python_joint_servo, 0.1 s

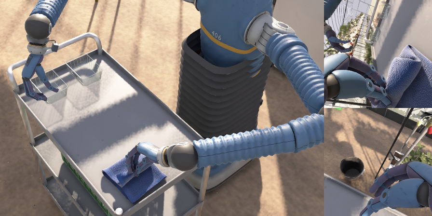R joints 113 30 -94 76 96 -68 59, 904 -67 1037, -23 38 -90, 96 -4 -27, 34, tips 15 18 144, 23 66 142, 6 67 142, -10 67 137. L joints -61 119 64 96 147 -40 -91, 812 316 916, 42 -24 -87, 2 97 -26, 5, tips 14 -28 144, 23 -48 142, 7 -47 143, -11 -42 138. Torso joints 238. Camera 1299 976 2099, -46 -51 -73, -77 64 4
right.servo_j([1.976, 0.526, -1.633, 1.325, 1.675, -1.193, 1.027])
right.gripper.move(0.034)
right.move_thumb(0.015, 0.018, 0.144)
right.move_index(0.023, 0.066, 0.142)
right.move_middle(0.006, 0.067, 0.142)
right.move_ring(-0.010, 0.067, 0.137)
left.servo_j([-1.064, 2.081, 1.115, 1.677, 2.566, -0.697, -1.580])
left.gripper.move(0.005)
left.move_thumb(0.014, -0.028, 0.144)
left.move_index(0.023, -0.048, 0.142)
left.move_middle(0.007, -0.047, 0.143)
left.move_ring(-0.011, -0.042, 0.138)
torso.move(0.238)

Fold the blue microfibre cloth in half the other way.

right.move_thumb(0.015, 0.017, 0.144)
right.move_middle(0.006, 0.066, 0.142)
left.servo_j([-1.067, 2.074, 1.117, 1.674, 2.568, -0.703, -1.587])
left.gripper.move(0.000)
left.move_thumb(0.016, -0.040, 0.144)
left.move_index(0.021, -0.041, 0.140)
left.move_middle(0.005, -0.043, 0.142)
